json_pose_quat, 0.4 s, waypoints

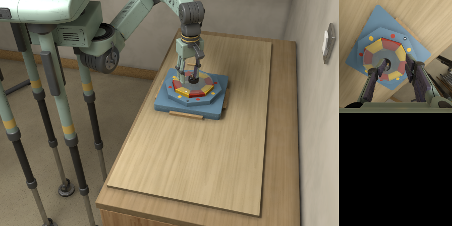R 564 -32 995, 0 1 -100, -86 -52 0, 50. Base. Camera 616 -1156 1771, -8 76 -65, 99 11 0
{"arm": {"position": [0.564, -0.032, 0.995], "rotation": [0.004, -0.871, 0.491, 0.003], "gripper": 0.050}, "base": [0.000, 0.000, 0.000]}

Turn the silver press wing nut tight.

{"arm": {"position": [0.537, -0.020, 0.995], "rotation": [0.002, -0.919, 0.394, 0.000]}}
